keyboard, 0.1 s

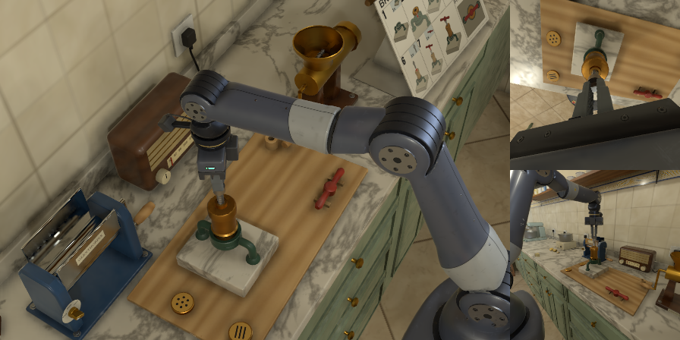R -122 1028 832, 0 100 0, 3 0 100, 9. Base. Camera 1296, -4 77 64, 100 5 0

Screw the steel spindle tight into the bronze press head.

> e11 x9
